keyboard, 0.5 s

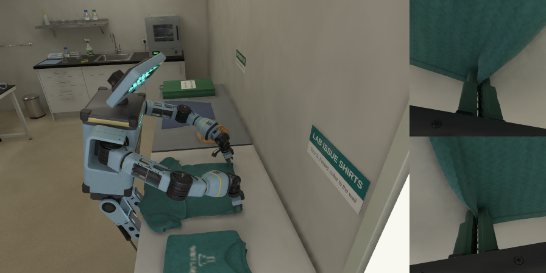R 146 1026 997, 20 98 2, -10 0 99, 4. L 135 1026 1402, 24 97 5, -23 1 97, 4. Base. Camera 1042, -2 50 87, 100 3 0

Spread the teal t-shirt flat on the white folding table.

R> a1 r32 w2 l1 x4 L> a1 r33 e2 l1 z2
